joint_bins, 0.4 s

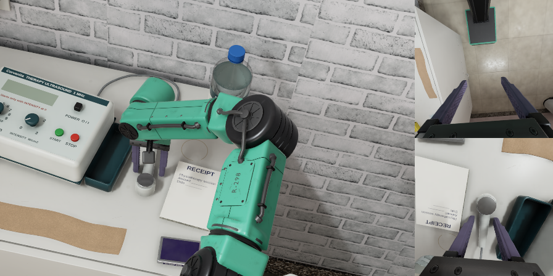R joints 28 110 -66 95 109 -54 69, 254 -594 19, 0 0 -100, 100 6 0, 44. L joints 122 21 -86 101 122 -99 83, 391 -7 307, 0 0 -100, 0 100 0, 80. Torso joints 785. Camera 101 235 1242, 3 -61 -79, -98 -18 10

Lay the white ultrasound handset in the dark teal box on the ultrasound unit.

128 126 129 126 128 127 128 0 128 128 128 128 128 128 128 255 128
